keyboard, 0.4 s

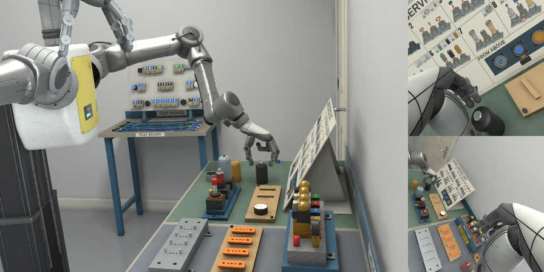R -216 13 856, 0 100 0, 93 0 36, 104, tips 9 -10 133, 25 112 135, 7 113 135, -11 113 131. L 163 458 1429, -1 100 0, -99 -1 15, 50, tips 13 -18 134, 25 -84 135, 7 -84 135, -11 -43 71. Base. Camera 535, -2 24 97, 100 8 0

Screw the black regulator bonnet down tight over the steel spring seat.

L> f12
